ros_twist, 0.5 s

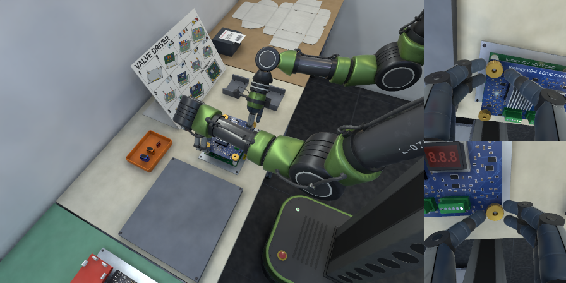R 454 -75 55, 1 -2 -100, 6 -100 2, 23, tips 0 -22 145, 12 19 146, -12 19 147. L 565 83 58, -1 1 -100, 9 -100 -1, 24, tips 0 21 145, 12 -20 147, -12 -20 146. Base. Camera 283 507 766, 30 -50 -81, -88 -46 -5

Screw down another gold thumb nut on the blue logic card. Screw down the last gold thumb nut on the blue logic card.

right_twist: {linear: {x: -0.002, y: -0.001, z: -0.016}, angular: {x: 0.01, y: 0.01, z: 1.30}}
right_gripper: {position: 0.026}
right_thumb: {thumb_x: 0.000, thumb_y: -0.002, thumb_z: 0.000}
right_index: {index_x: 0.000, index_y: 0.000, index_z: 0.000}
right_middle: {middle_x: 0.000, middle_y: 0.000, middle_z: 0.000}
left_twist: {linear: {x: 0.004, y: 0.002, z: -0.016}, angular: {x: 0.00, y: 0.00, z: 1.32}}
left_gripper: {position: 0.026}
left_thumb: {thumb_x: 0.000, thumb_y: 0.000, thumb_z: 0.000}
left_index: {index_x: 0.000, index_y: 0.000, index_z: 0.000}
left_middle: {middle_x: 0.000, middle_y: -0.002, middle_z: 0.000}
cmd_vel: {linear: {x: 0.000, y: 0.000}, angular: {z: 0.000}}
